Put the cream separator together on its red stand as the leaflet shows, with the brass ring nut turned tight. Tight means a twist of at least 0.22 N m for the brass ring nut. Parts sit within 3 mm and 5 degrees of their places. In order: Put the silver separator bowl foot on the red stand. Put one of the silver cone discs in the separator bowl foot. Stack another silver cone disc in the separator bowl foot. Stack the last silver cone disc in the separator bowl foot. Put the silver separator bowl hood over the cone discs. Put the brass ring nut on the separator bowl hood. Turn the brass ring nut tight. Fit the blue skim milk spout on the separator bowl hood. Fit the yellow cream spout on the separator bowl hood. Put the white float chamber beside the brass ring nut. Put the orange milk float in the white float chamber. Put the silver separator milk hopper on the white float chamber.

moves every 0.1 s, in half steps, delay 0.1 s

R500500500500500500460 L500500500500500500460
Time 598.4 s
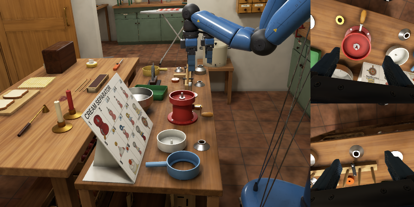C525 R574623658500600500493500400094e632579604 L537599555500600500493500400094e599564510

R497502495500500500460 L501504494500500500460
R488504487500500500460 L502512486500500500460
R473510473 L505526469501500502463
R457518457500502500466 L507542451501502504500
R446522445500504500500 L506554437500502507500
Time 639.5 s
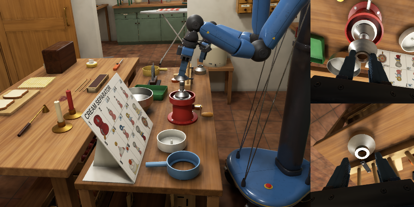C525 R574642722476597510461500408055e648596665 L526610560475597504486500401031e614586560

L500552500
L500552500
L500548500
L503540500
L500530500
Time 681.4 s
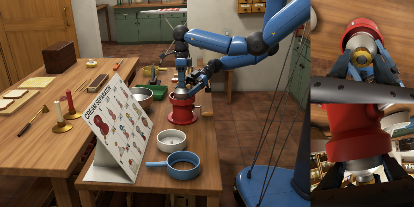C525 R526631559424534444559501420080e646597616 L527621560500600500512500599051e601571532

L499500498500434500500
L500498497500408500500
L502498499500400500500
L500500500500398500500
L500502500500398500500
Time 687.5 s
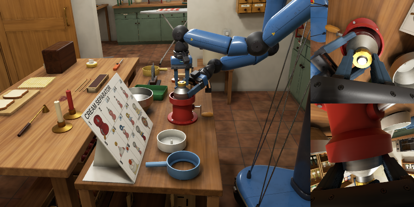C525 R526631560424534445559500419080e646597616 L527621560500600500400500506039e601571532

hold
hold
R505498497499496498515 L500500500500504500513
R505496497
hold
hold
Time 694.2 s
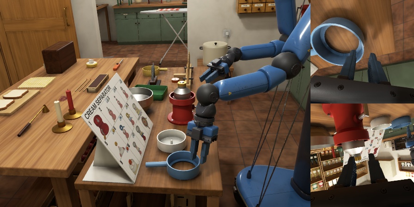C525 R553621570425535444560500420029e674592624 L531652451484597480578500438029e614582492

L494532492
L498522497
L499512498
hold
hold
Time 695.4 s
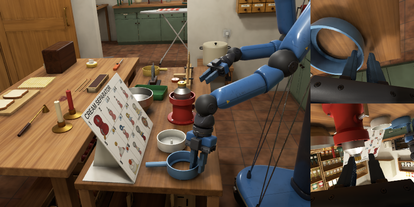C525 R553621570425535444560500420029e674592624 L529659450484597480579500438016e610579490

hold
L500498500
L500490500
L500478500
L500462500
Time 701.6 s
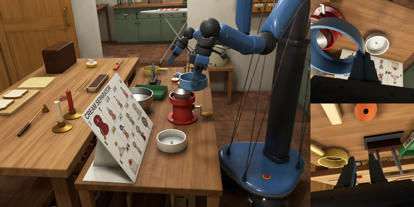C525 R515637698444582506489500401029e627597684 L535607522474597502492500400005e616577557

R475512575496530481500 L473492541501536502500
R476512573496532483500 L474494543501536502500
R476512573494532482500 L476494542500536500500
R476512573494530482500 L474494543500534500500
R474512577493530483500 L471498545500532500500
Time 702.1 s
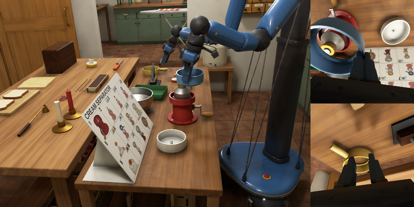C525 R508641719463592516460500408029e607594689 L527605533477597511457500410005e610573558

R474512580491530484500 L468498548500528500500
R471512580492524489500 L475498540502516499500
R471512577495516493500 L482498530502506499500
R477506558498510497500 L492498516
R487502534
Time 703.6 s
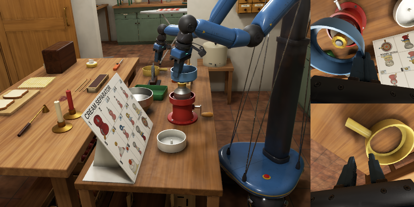C525 R498646746480597517438501422029e583583703 L519605545479597516439500420005e604569562

hold
L495502511499500498500
L491508519
L491514519
L492522516
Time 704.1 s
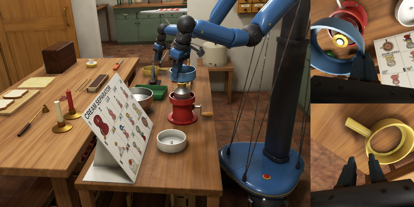C525 R498645746480597517438501422029e583583703 L518607548480597515440500420005e604569563

R502500499 L496536508
L501546502
L502550499
L502550499
L502546499
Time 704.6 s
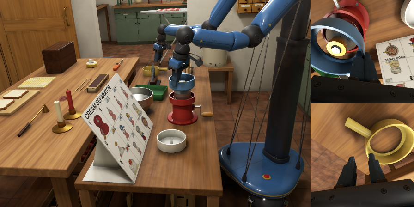C525 R498645746480597517438501422029e583583703 L517618549480597515439500420005e605570564

L500542500
L500532500
L501522502
L503516500
L502512499498500501510
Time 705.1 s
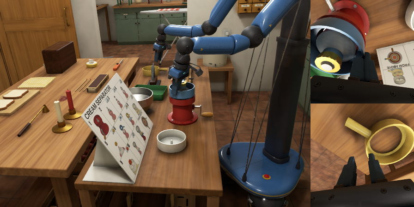C525 R498646746480597517438501422029e583583703 L517628550480597515439500420005e605571565

hold
L501500502
hold
hold
hold
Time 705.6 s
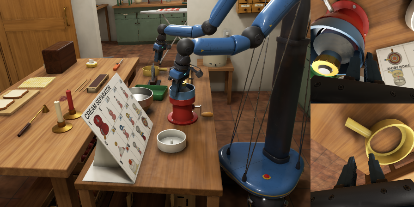C525 R498646746480597517438501422029e583583703 L517629549479597514440499420015e606571565

hold
hold
R495508496 L504490499
R490520493 L508474497
R487530492 L511454495
R487536495498498501500 L511442492
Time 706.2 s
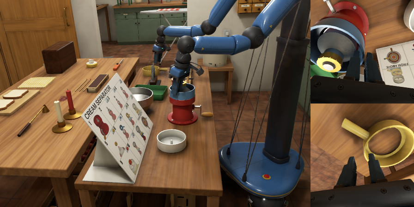C525 R497649745480597517438501422029e582583703 L518625549480597514439499420015e606572565

R488538501 L513438491
R492536506500500500500 L513436494502500499513
R493526505 L510436503502502499500
R497516502 L506440513
L504454517
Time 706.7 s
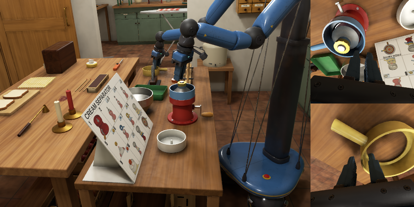C525 R494658745480597516438500421029e576579705 L521608548480597515439499421015e607572564

L502470513
L502484506
L501496502
hold
R500500500
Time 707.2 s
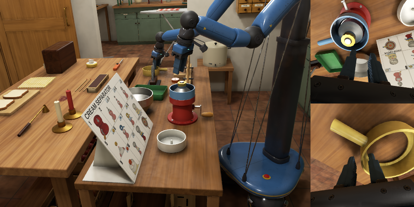C525 R494658745480597516438500421029e576579705 L522602550480597515439500421028e606571565

hold
hold
R500498500500500500471
hold
hold
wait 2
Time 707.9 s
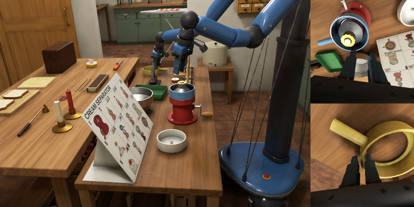C525 R494658745480597516438500421009e576579705 L522602550480597515439500421028e606571565

hold
R501498502
R501486502
R500468500
R502440499
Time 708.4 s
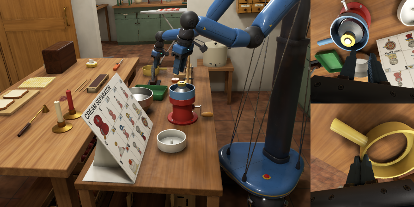C525 R494656745480597516438500421005e576579705 L522602550480597515439500421028e606571565

R502416499
R500406500
R500410500
R500432500
R500458500
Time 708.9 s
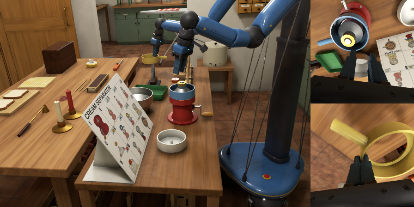C525 R494634745480597516438500421005e579581704 L522602550480597515439500421028e606571565

R498480501
hold
hold
R502500499
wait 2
R500494500 L500494500
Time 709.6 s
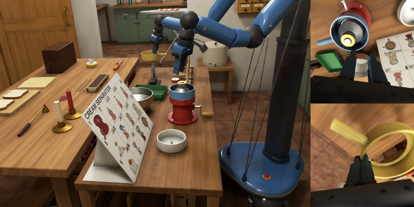C525 R494631745480597516438500421005e579581704 L522602550480597515439500421028e606571565

R500480500e500482500 L500482500e499482498
R500464500e500464500 L500466500e500464500
R500454500e500456500 L502454499e499456498
R503452500e500460500 L504452499e499458498
R503456500e500462500 L503456500e499460498
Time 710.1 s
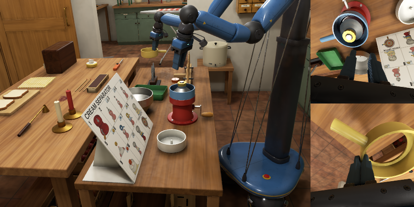C525 R494624745480597516438500421005e579574704 L522596550480597515439500421028e606565564

R502470499e502462499 L500470500e501462502
R500488500 L500488500
hold
hold
hold
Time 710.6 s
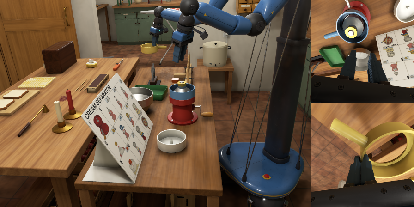C525 R494617745480597516438500421005e579567704 L522589550480597515439500421028e606558565

hold
hold
B503504500
B507512500
B512521500
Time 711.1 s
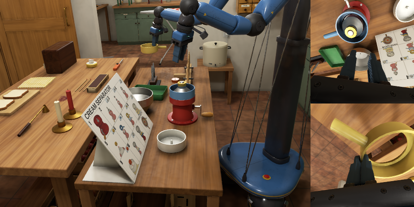C525 R494617745480597516438500421005e579567704 L522589550480597515439499421028e606558564

B516528500
B521535501
B524541501
B527546501
R500498497 B529548500
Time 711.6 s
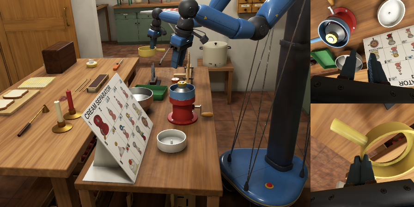C525 R490617722480597516439500421005e576567684 L519589527480597515439500421028e603558545

B530550500
B531552500
B531552501
B530550501
B528547501
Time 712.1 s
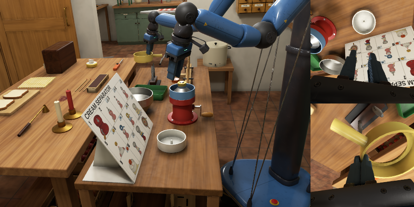C525 R485617689480597516439500421005e570567651 L513589494480597515439500421028e598558512

B525543500
B522538500
B519532500
B515525501
B510516500
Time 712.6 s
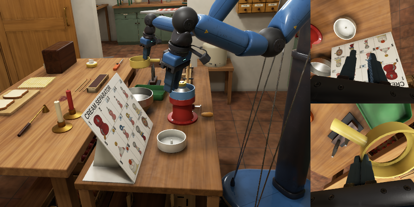C525 R481617663480597516439501421005e566567625 L510589468480597515439500421028e594558485

B505508500
hold
hold
hold
hold
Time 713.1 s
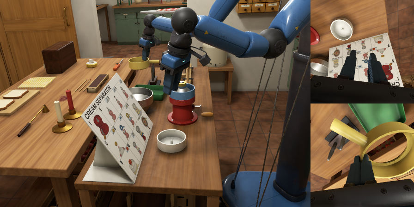C525 R480617660480597516439500421005e565567619 L509589466480597515439500421028e593558480

hold
hold
R503486493 L502510503 B500500500
R506474488500498500500 L506522518
R515466470500490500500 L509540537
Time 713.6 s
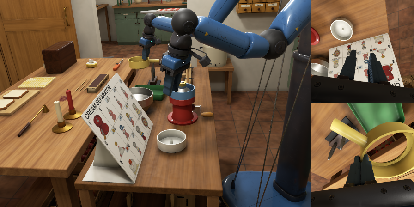C525 R481615659480597516439501421005e566568619 L510591466480597515439500420028e594558480

R524462448498484501500 L513558550
R530468432498476501500 L517572554
R531476424500468500500 L518578556
R532484421500466500500 L518582556
R532488421499466498500 L517580559
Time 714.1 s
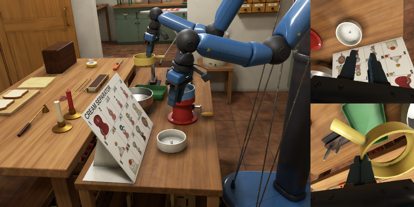C525 R488607642476596511458500409005e573573613 L514609481480597515439500421028e601566488

R531490424499464498500 L517580562500502500500
R533492425500464500500 L517580562
R533494422500466500500 L517578562
R532496421499466498500 L517578559501500502500
R532496421497464500500 L517574554
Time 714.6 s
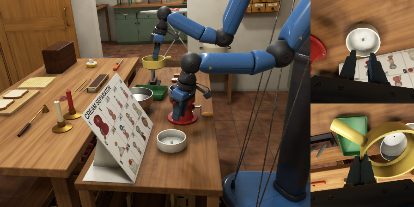C525 R497605621474597503490501400005e584578605 L518632498480597515439500421028e609572495

R533496422498464501500 L515566548
R533498422500466500500 L510546535
R533498422499466498500 L506528523
R533498422499466498500 L503512510
R533498422498466501500
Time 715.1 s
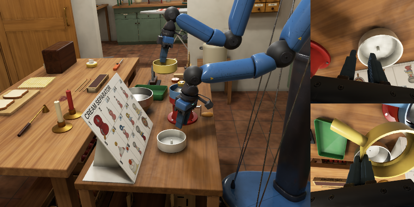C525 R506604599475597494524501403005e592581600 L521646508480597515439500421028e611573499

R535500421498466501500
R536500423499466498500
R534500424499472498500
R534502427499480498500 L501500502
R525500445498488501500
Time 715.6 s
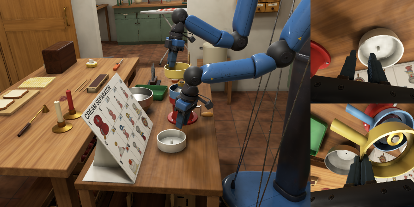C525 R515605577478597487552501414005e599582597 L521646508480597515439500421028e611573499

R513498466
R507500485
hold
hold
R500498500
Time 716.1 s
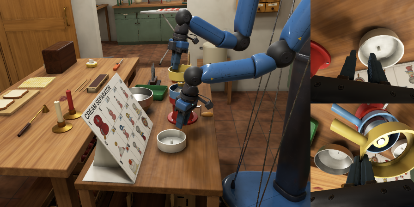C525 R518605570478597486555500416005e601582597 L521646508480597515439500421028e611573499

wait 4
R500498500
hold
hold
R502508503500498497500
R503518508
R501528509
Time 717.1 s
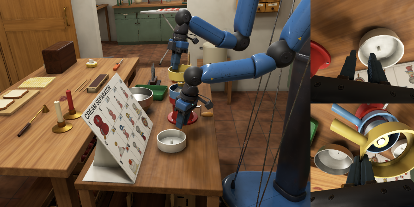C525 R518606571479597486555500417005e601582597 L521646508480597515439500421028e611573499

R501536504500498500500
R501538502
R500536500
R500530500
R502522499
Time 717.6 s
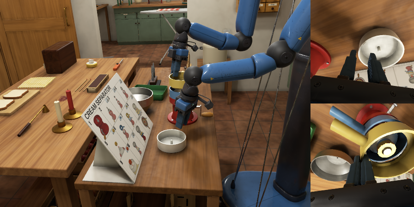C525 R518615572480597486556500417005e604583598 L521646508480597515439500421028e611573499

R502516499
R500508500500500500510
hold
hold
hold
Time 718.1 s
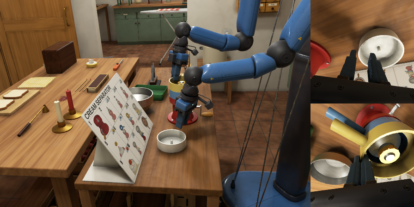C525 R518619572479597486556500417005e606583598 L521646508480597515439500421028e611573499

R500500500
hold
hold
hold
R504486502 L499508506
R508470504 L495518511
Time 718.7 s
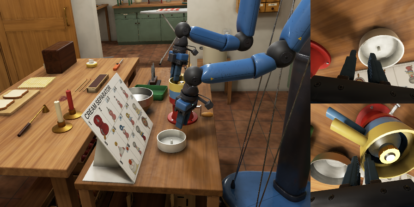C525 R518619572480597486556500417015e606583598 L521646508480597515439500421028e611573499

R511454512 L495530513500502500500
R512444521500502500540 L492538513
R513450542500510500540 L491538511
R510466566500518500540 L493534507
R509484577500526500540 L496524505
